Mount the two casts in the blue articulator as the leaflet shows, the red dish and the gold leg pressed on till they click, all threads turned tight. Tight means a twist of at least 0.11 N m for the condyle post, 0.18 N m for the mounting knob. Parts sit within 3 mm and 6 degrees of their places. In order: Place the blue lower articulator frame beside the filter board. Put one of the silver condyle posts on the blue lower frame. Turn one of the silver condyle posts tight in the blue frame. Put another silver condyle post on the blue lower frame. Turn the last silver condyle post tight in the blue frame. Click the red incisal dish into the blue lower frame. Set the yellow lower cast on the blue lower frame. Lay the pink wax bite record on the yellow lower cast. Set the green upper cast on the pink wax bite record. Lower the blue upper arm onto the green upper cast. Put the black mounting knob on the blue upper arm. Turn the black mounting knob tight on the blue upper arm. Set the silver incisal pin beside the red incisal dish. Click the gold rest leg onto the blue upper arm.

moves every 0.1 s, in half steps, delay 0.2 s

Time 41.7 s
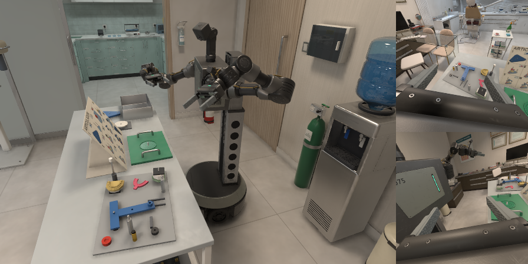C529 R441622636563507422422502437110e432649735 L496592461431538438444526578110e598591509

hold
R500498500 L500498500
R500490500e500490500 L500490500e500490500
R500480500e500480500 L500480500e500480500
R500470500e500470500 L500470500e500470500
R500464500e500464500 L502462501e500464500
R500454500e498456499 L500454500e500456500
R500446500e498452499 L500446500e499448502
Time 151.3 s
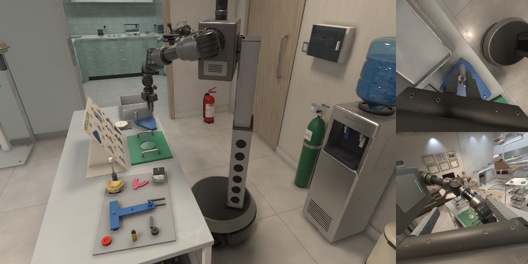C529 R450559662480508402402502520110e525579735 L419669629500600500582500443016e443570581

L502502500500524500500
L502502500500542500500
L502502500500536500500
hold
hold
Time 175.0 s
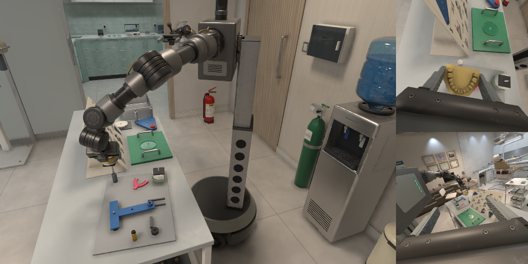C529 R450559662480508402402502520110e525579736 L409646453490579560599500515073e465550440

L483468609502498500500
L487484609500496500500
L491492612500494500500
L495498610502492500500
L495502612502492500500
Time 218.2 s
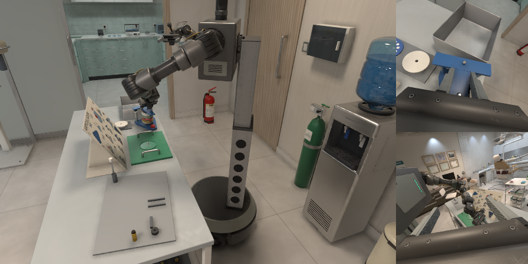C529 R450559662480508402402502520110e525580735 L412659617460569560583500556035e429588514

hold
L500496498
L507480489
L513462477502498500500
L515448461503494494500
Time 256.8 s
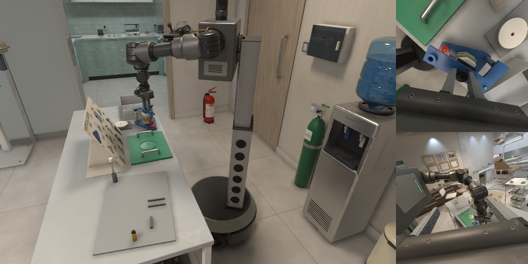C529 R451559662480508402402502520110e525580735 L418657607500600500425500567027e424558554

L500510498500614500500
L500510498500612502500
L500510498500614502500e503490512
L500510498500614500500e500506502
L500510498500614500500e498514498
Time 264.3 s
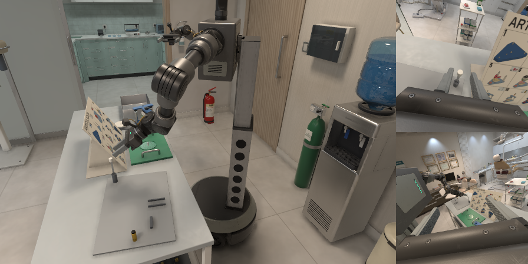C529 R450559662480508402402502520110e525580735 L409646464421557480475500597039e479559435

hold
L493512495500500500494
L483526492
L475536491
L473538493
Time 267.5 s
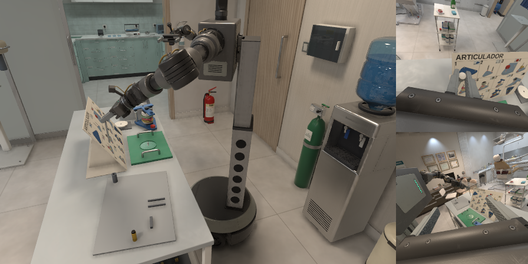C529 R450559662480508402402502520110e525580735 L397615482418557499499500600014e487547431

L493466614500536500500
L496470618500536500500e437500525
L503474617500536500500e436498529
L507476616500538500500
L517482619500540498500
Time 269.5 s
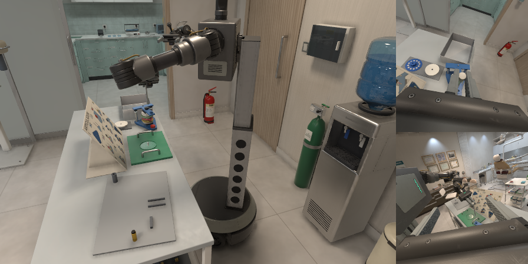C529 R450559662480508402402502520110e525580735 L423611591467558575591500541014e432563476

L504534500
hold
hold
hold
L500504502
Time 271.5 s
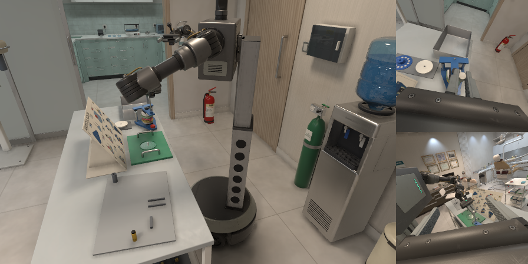C529 R450559662480508402402502520110e525580735 L426627595472558577594500535014e435577478

L500556500e516534504
L502556500e513530506
L500556498
L500550498
L500540498
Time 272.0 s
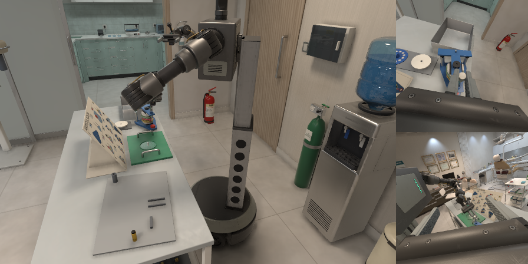C529 R450559662480508402402502520110e525580735 L426642595472558577594500535014e439585479

L502532500
L500524500
L500514500
hold
hold
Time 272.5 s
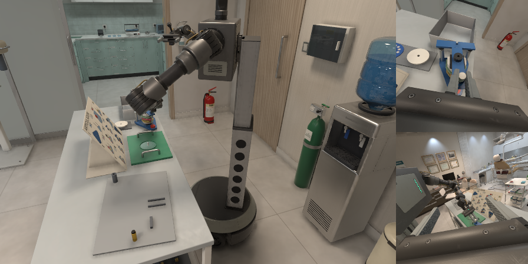C529 R450559662480508402402502520110e525580735 L426651595472558577594500535014e442591480

L500502500500500500518
hold
hold
hold
hold
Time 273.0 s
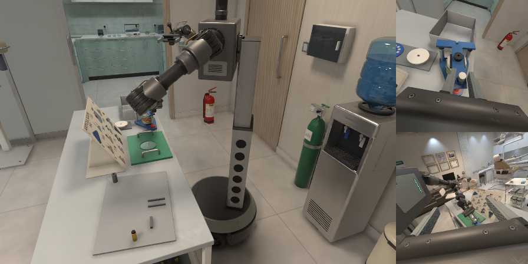C529 R450559662480508402402502520110e525580735 L426651595471558577594500535032e442592480

hold
L503490492
L506474481
L508456467498498498500
L505446452497492494500
L494448433493482489500
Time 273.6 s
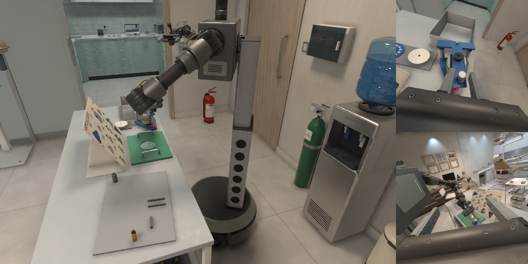C529 R450559662480508402402502520110e525580735 L427649594471558577594500535032e443590478

L478458415490476485500
L463468401486470482500e502422448
L458476394486468482500e506422448
L458484392486468484500e516434451
L458488389486466484500e522440452
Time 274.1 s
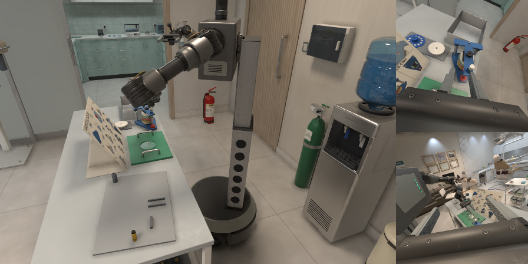C529 R450559662480507402402502520110e525580735 L425638578467564569588495547032e444576465

L460490389487464486500e527448455
L465496385487464486500e531454457
L469498384487464488500e535460460
L471500382487464488500e537464460
L477502383489464491500e541468462
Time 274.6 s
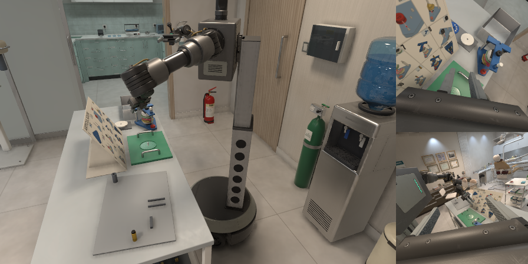C529 R450559662480508402402502520110e525580735 L414634547458577548567491574032e450561453

L483504383489464493500
L489506382489462493500
L491506382491462495500
L497506383490462497500
L504510382490462497500
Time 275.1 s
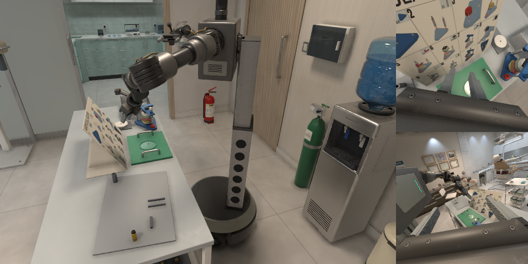C529 R450559662480508402402502520110e525580735 L409634520452583528542494590032e461553443

L510510382490462499500
L514512383490462501500
L517512383490462501500
L523514384492462503500
L527514384491462505500
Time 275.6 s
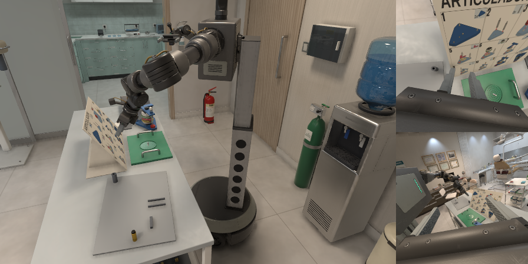C529 R450559662480508402402502520110e525580735 L409636490449586504510501600032e474550436

L533516389491462505500
L537518391489462507500
L541520392489464509500
L544520394491464509500
L548522395491464511500e541492491
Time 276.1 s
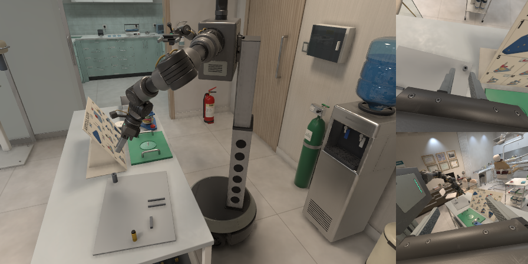C529 R450559662480508402402502520110e525580735 L416640461449584480476508597032e486547431

L550522397490464513500
L554524399490464515500
L558528402490466513500
L557530404490466515500
L557532406490468517500
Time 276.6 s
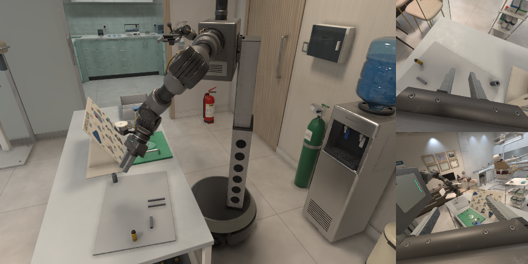C529 R450559662480508402402502520110e525580735 L429647431452575455443512581032e495545429

L557534410488468519500
L555540410488468519500
L548546413490470519500
L539548424490474517500
L525546438490478515500
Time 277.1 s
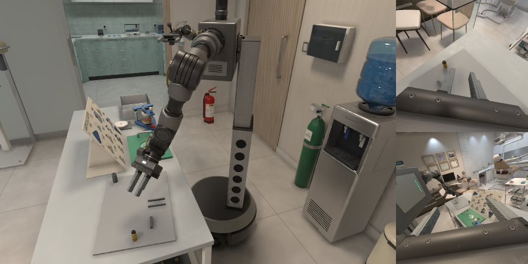C529 R450559662480508402402502520110e525580735 L443655407458563435420507560032e492548430

L509542455493484511500e470552517
L500536468495488507500e476546515
L498528482498492504500
L495512493
hold
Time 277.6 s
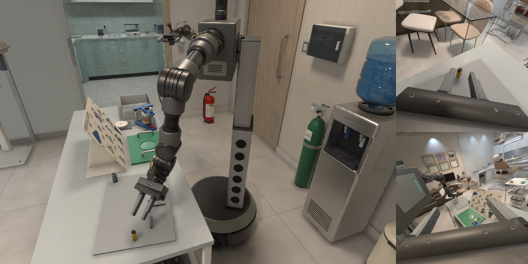C529 R450559662480508402402502520110e525580735 L449666391463554424411501545032e483560434

hold
hold
hold
hold
L497510494
L496520485
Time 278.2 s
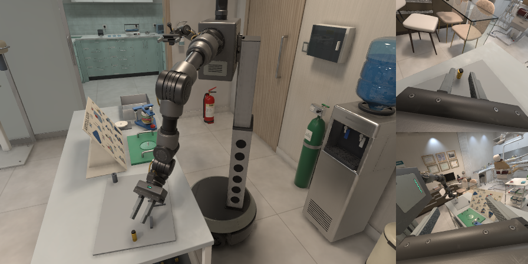C529 R450559662480508402402502520110e525580735 L448668390463553424410500543032e482562434

L490532479
L489538475
L487538474
L489534477
L492528481
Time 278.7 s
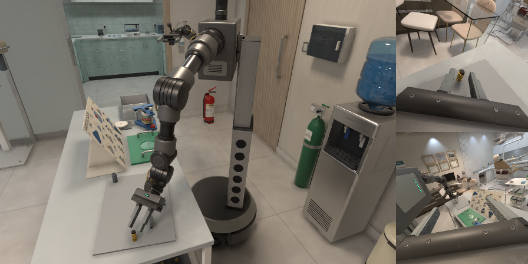C529 R450559662480508402402502520110e525580735 L446675386463553424410500544032e479568437

L495522487
L497510494
hold
hold
hold
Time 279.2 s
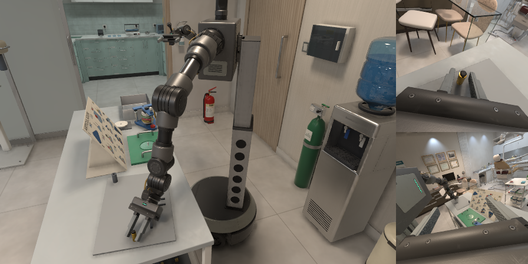C529 R450559662480508402402502520110e525580735 L444680382463553424410500543032e477576441

hold
hold
L502500498
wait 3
L500498500500500500467
hold
L500500500
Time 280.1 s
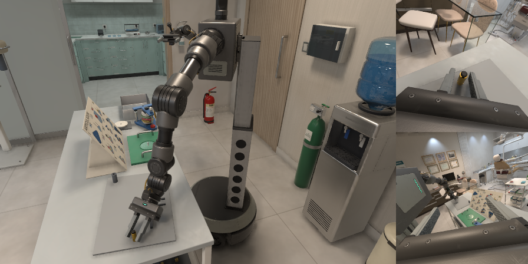C529 R450559662480508402402502520110e525580735 L445680382463553424410500543032e477576441

hold
hold
hold
L500488502
L500468502
L496442504500502500500
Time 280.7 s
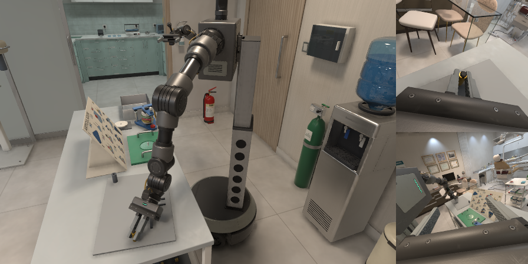C529 R450559662480508402402502520110e525580735 L445680382463553423410500543014e477576441

L486426513500504502500
L472418529500506502500
L454418547500506500500
L442424564500508500500
L437436573500510500500
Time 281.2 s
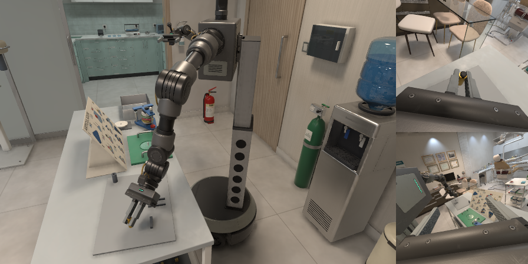C529 R450559662480508402402502520110e525580735 L441664386461553425411500546014e482562434

L435446579500512500500
L434450585500512500500
L435454589500514502500
L437460593500516502500
L438464598500518500500
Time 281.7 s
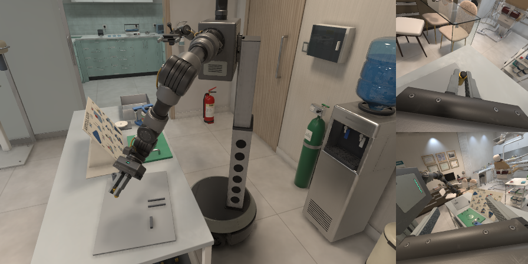C529 R450559662480508402402502520110e525580735 L427650404455553428415500553014e486552431

L440466600500520500500
L444468600500522500500
L444470604500526500500
L447472607500528500500
L449474607500530502500e473508511
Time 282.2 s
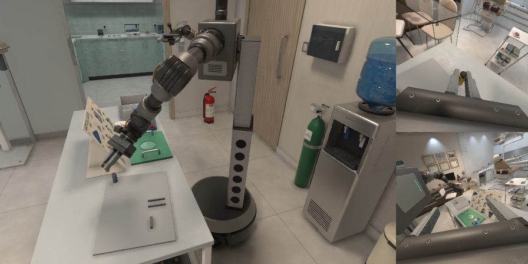C529 R450559662480508402402502520110e525580735 L410639431443553437426500568014e482552433

L451476611500532502500
L453476611500532500500
L458480616500534500500
L460480618500538500500
L464482619500540500500
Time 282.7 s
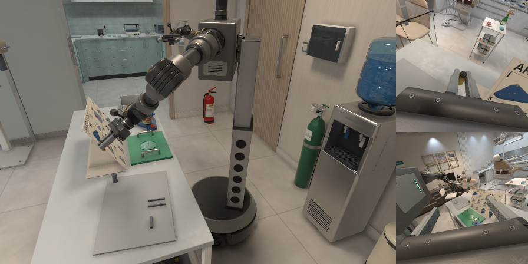C529 R450559662480508402402502520110e525580735 L399634456430553453445500583014e475555436

L466482617500540502500
L470486619502540502500e459510525
L474488618500540500500e459506525
L478488620500540500500e459506527
L484490625500540500500e456510531
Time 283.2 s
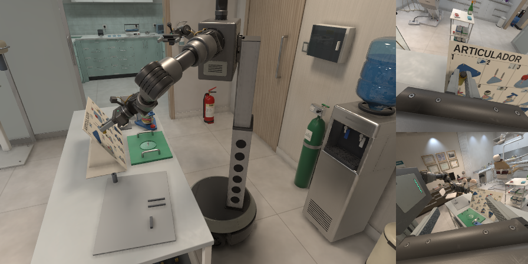C529 R450559662480508402402502520110e525580735 L389629490417553482479500598014e465559441

L488492623500538500500e456508533
L492492624502538500500e456508535
L494492622502538500500
L498494625500536500500
L502498623500534500500
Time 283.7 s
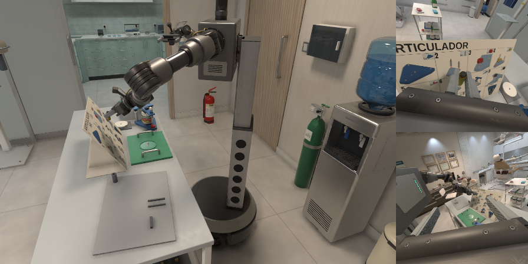C529 R450559662480508402402502520110e525580735 L386627518415553508510500600014e454561450

L504498623500534500500e447506556
L508500622500532498500e447504562
L512502620500528498500e448506566
L515502618500526500500e452512571
L517504619500524500500e453514577
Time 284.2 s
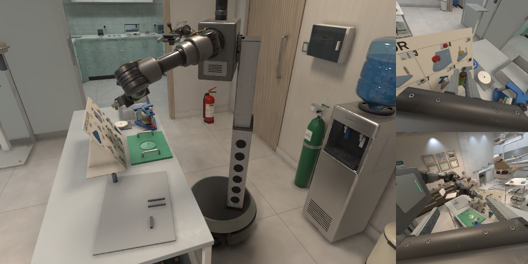C529 R450559662480508402402502520110e525580735 L387627553423553535541500591014e441563463

L521506617500520500500e456516582
L525510616500518500500e462520582
L527512614500518500500e466520587
L529516614500516500500e472524589
L533518613500514500500e477526596
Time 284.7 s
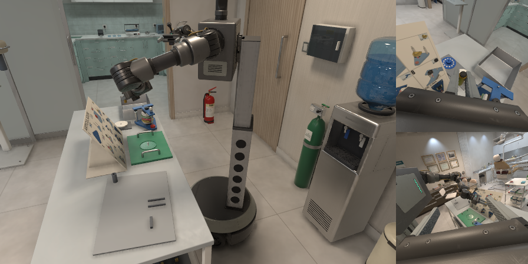C529 R450559662480508402402502520110e525580735 L392629583431553549558500582014e429567483

L538522611500510500500e483528597
L538530605500510500500
L539536599500508500500
L537542583502506500500
L531546564502506500500
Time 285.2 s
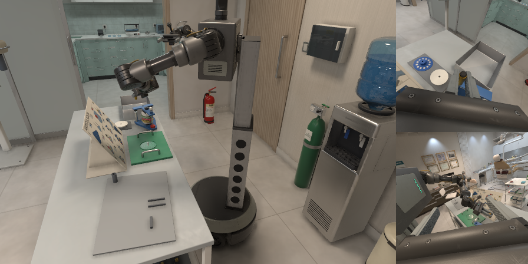C529 R450559662480508402402502520110e525580735 L400634609436553556566501575014e424574508

L522548539
L510544519500504500500
L506534505
L502516500
hold
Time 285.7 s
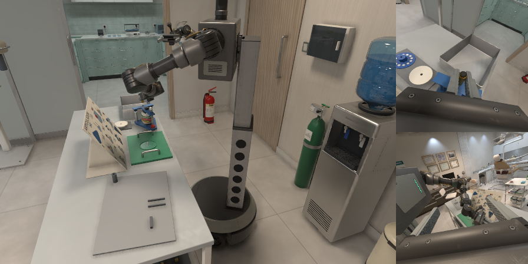C529 R450559662480508402402502520110e525580735 L406646624439553559569500572014e426583523

hold
L498502500
L498506500
L498510500
L500512500
L500514500
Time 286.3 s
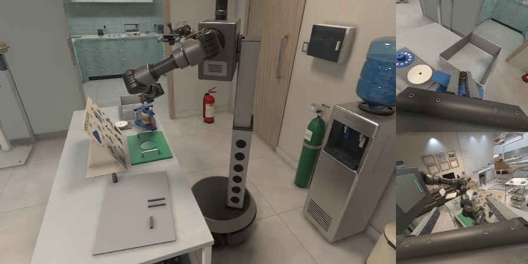C529 R450559662480508402402502520110e525580735 L406648624439553559569500572014e427585523

L502514500
L502514500
L500512500
L500512500
L498510500
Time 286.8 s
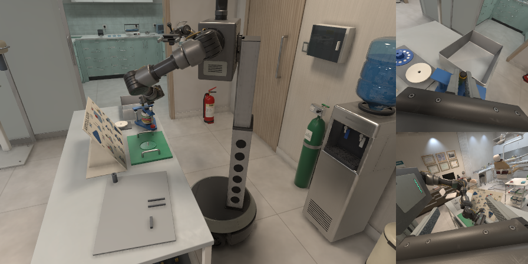C529 R450559662480508402402502520110e525580735 L406652624439553559569500572014e428586524

L498514502
L498518502
hold
hold
hold
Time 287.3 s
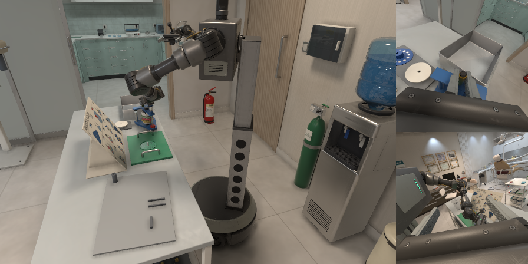C529 R451559661480508402402502520110e525580735 L406652624438552559569500572014e428587525

L500508502
L500502500
L500498500
L502494500
hold
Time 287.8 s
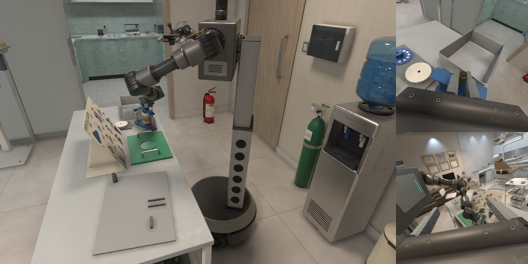C529 R450559662480508402402502520110e525580735 L406652624439553559569500572014e428587525

hold
L500496498
hold
hold
R500500498
L500498498498500500512
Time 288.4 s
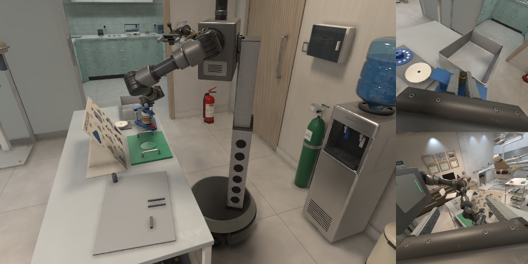C529 R450559662480508402402502520110e525580735 L406652624439552559569500572014e428587524

hold
hold
L502500498
L502500500500500498500
R500500500 Le493486509
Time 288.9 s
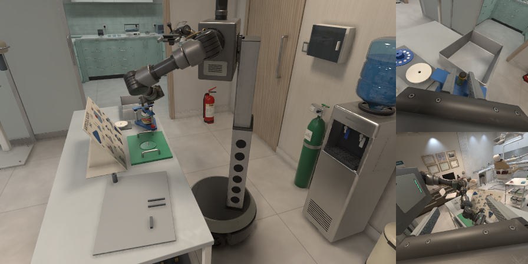C529 R450559662480508402402502520110e525580735 L406651624439553559570500572026e428586524

Le488474521
Le485466524
L507488495
L516472486
L523460476
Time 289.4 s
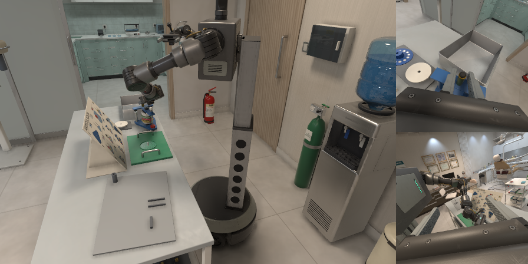C529 R450559662480508402402502520110e525580735 L406651624439553559569500572026e426582527

L525454475
L527448473
L531442471
L532434467
L534430468
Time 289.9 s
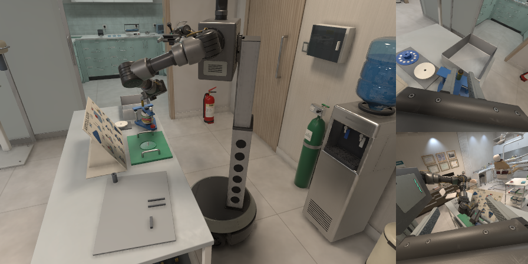C529 R450559661480508402402502520110e525580735 L412642619439553559570500572026e423576522

L534428466
L536428466
L529444475
L518464484
R500500502 L511482491
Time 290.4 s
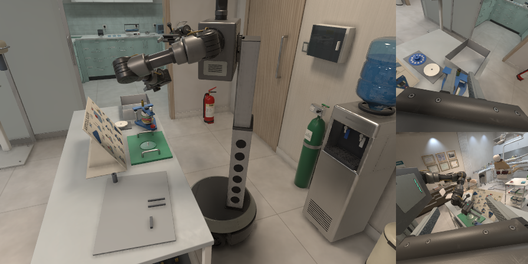C529 R450559662480507402402502520110e525580735 L420624610439553559569500572026e421568512

L509486495e502504502
L511486495e494496519
L513488493e488476549
L507488491e484458573
L497488492e489464561
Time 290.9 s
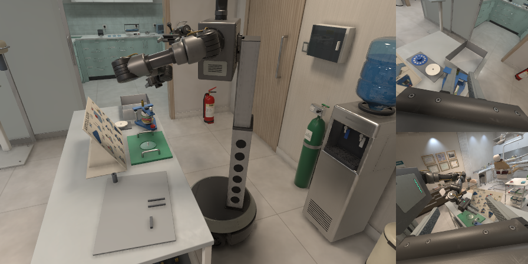C529 R450559662480508402402502520110e525580735 L424617608439553559570500572026e421568511

Le495482530
hold
hold
hold
hold
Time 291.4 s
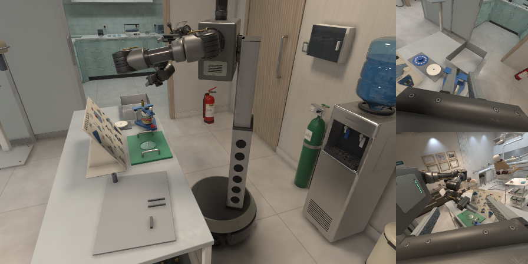C529 R450559662480507402402502520110e525580735 L425615606439553559570500572026e419562521

hold
L500500502
L500500502
hold
hold
